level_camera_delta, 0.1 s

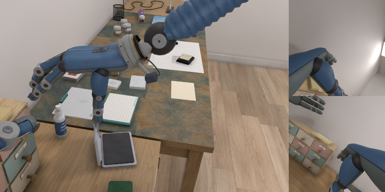R -184 448 615, -39 92 0, -92 -39 1, 154, tips 27 -17 196, 37 167 198, 7 168 200, -22 169 194. L -238 228 307, 23 -4 97, 93 30 -21, 154, tips 26 17 196, 37 -167 199, 7 -168 200, -22 -169 194. Camera 629, 4 55 83, 100 -7 0

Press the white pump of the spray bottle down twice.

R481503497501501503500t500499500i500500500m500500500r500500500 L501499500500500500500
